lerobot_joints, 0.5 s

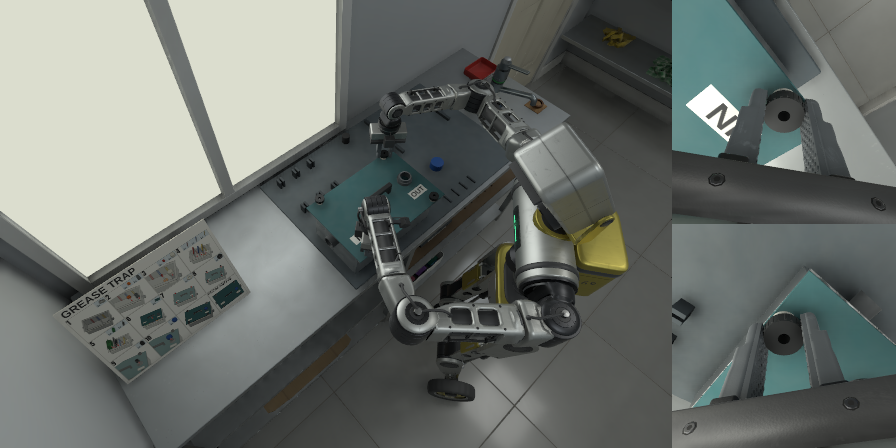R joints 77 63 -71 96 85 -98 108, 452 -345 185, 0 0 -100, -97 -24 0, 27. L joints 94 15 -93 87 94 -88 -107, 453 13 183, 0 0 -100, -2 100 0, 27. Torso joints 469. Base. Camera 460 562 1219, 8 -50 -86, -98 -18 1
{"right_j1.pos": 76.7, "right_j2.pos": 63.0, "right_j3.pos": -70.6, "right_j4.pos": 96.3, "right_j5.pos": 84.8, "right_j6.pos": -98.2, "right_j7.pos": 108.3, "right_grip.pos": 25, "left_j1.pos": 93.9, "left_j2.pos": 15.1, "left_j3.pos": -93.4, "left_j4.pos": 86.6, "left_j5.pos": 93.9, "left_j6.pos": -87.7, "left_j7.pos": -107.2, "left_grip.pos": 25, "t1.pos": 469.0, "forward.pos": 0.0, "left.pos": 0.0, "turn_left.pos": 0.0}

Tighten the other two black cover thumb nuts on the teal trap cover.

{"right_j1.pos": 75.7, "right_j2.pos": 62.8, "right_j3.pos": -69.1, "right_j4.pos": 96.3, "right_j5.pos": 84.4, "right_j6.pos": -98.9, "right_j7.pos": 158.5, "right_grip.pos": 34, "left_j1.pos": 93.1, "left_j2.pos": 15.0, "left_j3.pos": -92.3, "left_j4.pos": 86.5, "left_j5.pos": 93.2, "left_j6.pos": -88.7, "left_j7.pos": -157.5, "left_grip.pos": 34, "t1.pos": 468.1, "forward.pos": 0.0, "left.pos": 0.1, "turn_left.pos": 0.0}
